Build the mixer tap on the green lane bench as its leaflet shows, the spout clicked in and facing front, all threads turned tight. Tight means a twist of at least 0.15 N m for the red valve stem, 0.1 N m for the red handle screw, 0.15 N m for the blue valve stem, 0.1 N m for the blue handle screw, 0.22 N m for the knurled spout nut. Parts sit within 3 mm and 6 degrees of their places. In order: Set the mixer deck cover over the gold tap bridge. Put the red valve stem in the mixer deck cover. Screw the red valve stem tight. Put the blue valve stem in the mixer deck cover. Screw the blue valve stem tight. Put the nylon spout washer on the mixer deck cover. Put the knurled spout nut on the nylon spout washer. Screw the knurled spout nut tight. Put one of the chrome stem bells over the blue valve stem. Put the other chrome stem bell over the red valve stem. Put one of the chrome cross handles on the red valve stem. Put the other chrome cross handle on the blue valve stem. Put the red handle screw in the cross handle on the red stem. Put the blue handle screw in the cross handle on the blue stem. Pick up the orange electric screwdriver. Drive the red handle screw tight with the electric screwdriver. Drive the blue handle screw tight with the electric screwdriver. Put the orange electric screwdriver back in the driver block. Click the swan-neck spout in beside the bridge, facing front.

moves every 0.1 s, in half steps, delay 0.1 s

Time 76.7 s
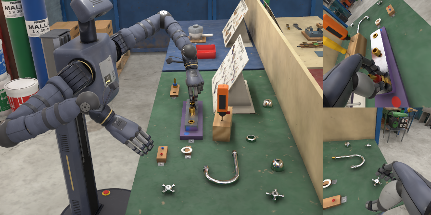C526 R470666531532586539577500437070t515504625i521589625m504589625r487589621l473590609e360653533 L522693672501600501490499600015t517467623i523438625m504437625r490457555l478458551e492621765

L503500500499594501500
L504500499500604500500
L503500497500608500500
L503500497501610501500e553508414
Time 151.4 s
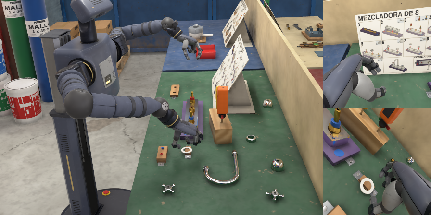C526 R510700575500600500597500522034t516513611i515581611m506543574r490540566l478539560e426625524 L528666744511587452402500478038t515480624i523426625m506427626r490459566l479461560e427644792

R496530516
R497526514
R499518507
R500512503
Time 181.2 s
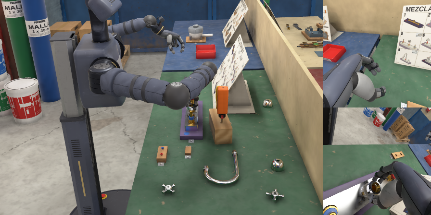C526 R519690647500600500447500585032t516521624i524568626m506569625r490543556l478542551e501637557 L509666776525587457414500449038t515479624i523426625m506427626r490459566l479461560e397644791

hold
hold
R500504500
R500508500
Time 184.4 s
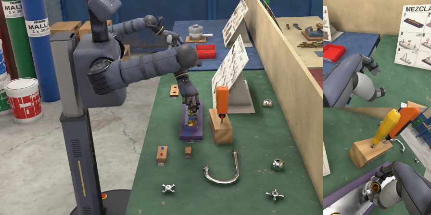C526 R520693646501600500535500406031t516522624i523567626m505568625r490543556l478542551e512616596 L509666776525587457414500449038t515479624i523426625m506427626r490459566l479461560e397644791

Rt499500500i500499500m500500501
R500500500500504503500t500498500i500501500m500501500e494484509
R501502499500498503500t501497500i499502500m500502500e499494501
R500502500t501497499i499503499m500503499
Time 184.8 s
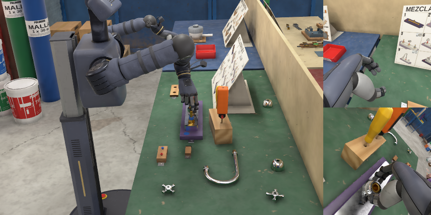C526 R520693646501600500522499403035t516519624i524569626m505569626r490543556l478542551e510608602 L509666776525587457414500449038t515479624i523426625m506427626r490459566l479461560e397644791

R499500501501496501500t500495500i500508500m500508500r500499502l500499501
Rt499495500i500509500m501508500r500496504l500498504
R499500499500496500500t499497500r500499505l500499503
R499500499500474500500t499500500r500499503l501499505
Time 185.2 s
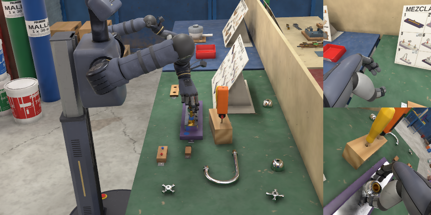C526 R520693646500600500525500403048t516514624i523577626m505577626r490541559l478540554e510607602 L509666776525587457414500449038t515479624i523426625m506427626r490459566l479461560e397644791

R500500500500434500500r500501504
R501500501500406500500l501499504
R500500500500396500500r500500503l500500502e495500439
R500498500500396500500l500500502
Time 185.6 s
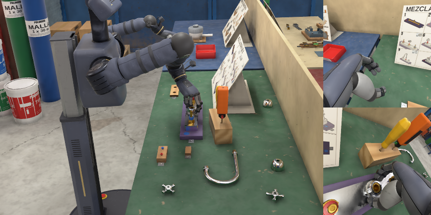C526 R520693646500600500569500428049t515515624i523579626m506579626r490541563l479539558e509605598 L509666776525587457414500449038t515479624i523426625m506427626r490459566l479461560e397644791

R500500500500396500500r500500502
R501500501500396500500r500499502e476488413
R499500501500396500500
R499498501501396499500e462496402
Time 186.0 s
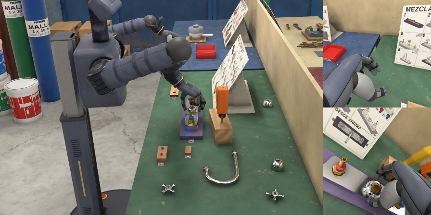C526 R520693647500600499600500497049t515515624i523579626m506579626r490541566l479539560e506604581 L509666776525587457414500449038t515479624i523426625m506427626r490459566l479461560e397644791

R499500499503396500500
R499500499501398501500e458484431
R499502499501404501500
R501500501501416501500e473436516
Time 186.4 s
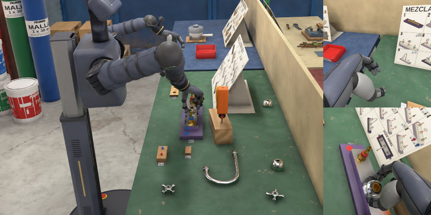C526 R520693647500600499574500568049t515515624i523579626m506579626r490540566l479539560e497602563 L509666775525587457414500449038t515479624i523426625m506427626r490459566l479461560e397644791

R503498503503446500500
R504496501503470500500e489454537
R501498499501480501500e493468530
R503498497500482500500e499488513
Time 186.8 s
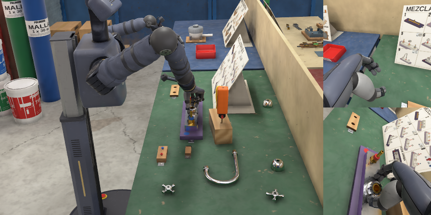C526 R520693647500600500543500590049t515515624i523579626m506579626r490540566l479539560e493592568 L509666776525587457414500449038t515479624i523426625m506427626r490459566l479461560e397644791

R503500500500482500500e504514490
R501502501500480500500
R500502500500478500500
R499500499500478500500
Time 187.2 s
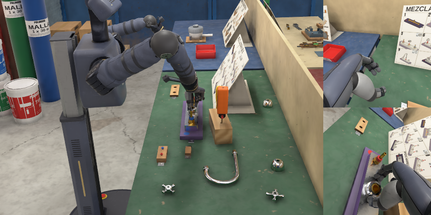C526 R520693647500600500530500595049t515515624i523579626m506579626r490540566l479539560e494594566 L509666776525587457414500449038t515479624i523426625m506427626r490459566l479461560e397644791

R500500497500480500500
R499500499500478500500e505560466
R499500501500460500500e509592459
R500500500500438500500e517620469
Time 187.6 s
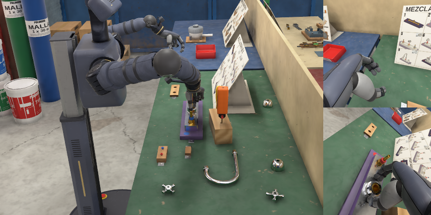C526 R520693647500600500513500599049t515515624i523579626m506579626r490540566l479539560e495607557 L509666776525587457414500449038t515479624i523426625m506427626r490459566l479461560e397644791

R500500497500424500500e521606493
R500500497500410500500
R499500501500410500500
R497500503501442501500
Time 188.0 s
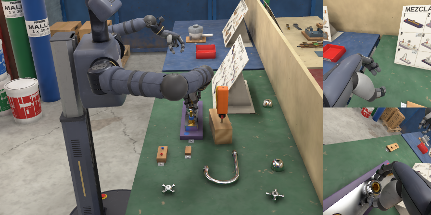C526 R520693647500600500456500590049t515515624i523579626m506579626r490540566l479539560e500628555 L509666775525587458414500449038t515479624i523426625m506427626r490459566l479461560e397644791

hold
hold
hold
R503498497499500499500t500505501i501495500m500495500
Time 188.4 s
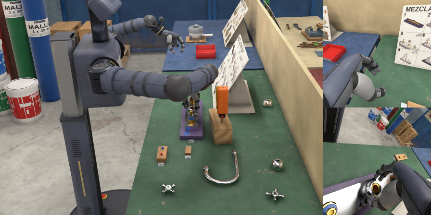C526 R519693647499600501441499581049t515515624i523579626m506579626r490540566l479539560e503631560 L509666776525587457414500449038t515479624i523426625m506427626r490459566l479461560e397644791

R503498497t501508500i500496500m500496499r500500499l500500499
Rt500503500i500497500r499500500l500499500
R500498497500502500500t500505500i500494500m500495500
Rt500499500
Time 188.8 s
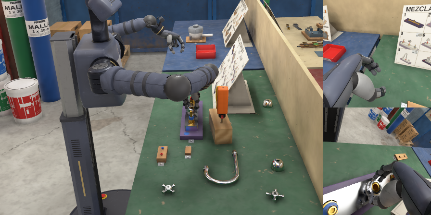C526 R520693646500600500441500581040t515520624i523575626m506574625r490540566l479539559e503631559 L509666776525587457414500449038t515479624i523426625m506427626r490459566l479461560e397644791

Rt500499500i500494500
Rt500507499i500496499m500497499r501500500l500501500
R500500500500506500500t502523494i499489497m500490496r501501498l501501498e499494499
R501500499500526500500t503535489i498483495m500485494r500500497e488484483
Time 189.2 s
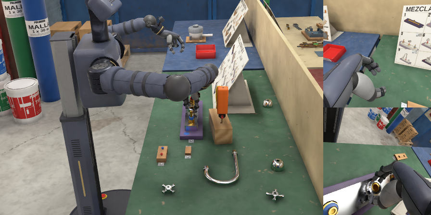C526 R520692646500600500442500582034t515521624i524570626m506571625r490540566l478539560e502631559 L509666776525587457414500449038t515479624i523426625m506427626r490459566l479461560e397644791

R500500500500548500500t503531490i498485496m500486495r500500497l501501497
R500500500500568500500t503528492r500500497
R500500500500582500500t503528491i497485496r500500497l500500498e468458464
R499500501501576499500r500500497l500500498e474436481
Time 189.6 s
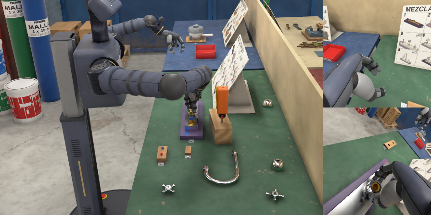C526 R520693646500600500479500598031t515523624i525569625m506570625r490540562l479540556e499627554 L509666776525587457414500449038t515479624i523426625m506427626r490459566l479461560e397644791

R500500500501562499500t504532489i497483495m500485495r500500497l500500498
R500500500500554500500l500501498
R500500500499554501500t503528491i498484496m500487496r500501497l500501498e493454510
R497500500499554501500l500501498e497494500
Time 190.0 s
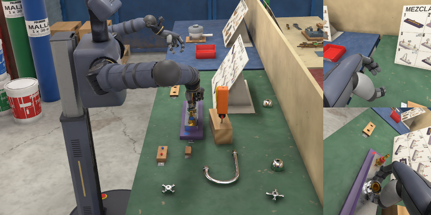C526 R520693646500600500524500597031t515523624i524569625m506570625r490540559l479541554e494614552 L509666776525587457414500449038t515479624i523426625m506427626r490459566l479461560e397644791

R497502500500554500500t504530490i497484495m499486495l500501498e501536487
R500502500500556500500i497484495r499501498l500501498e507556487
R500500500500564500500t506536486i497481494m499482493
R500500500500578500500t506539484i497479493m500481492r500501499
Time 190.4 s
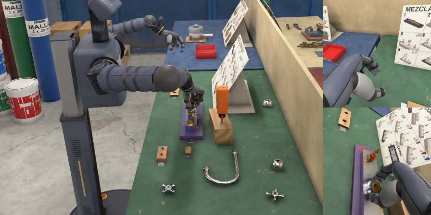C526 R519693646500600500561500579031t514524624i524569625m505570625r490542556l478542551e495618551 L509666776525587457414500449038t515479624i523426625m506427626r490459566l479461560e397644791

R500500500500590500500r500502500
R501500501500596500500
R501500501499600499500e554506591
R501500501497602500500
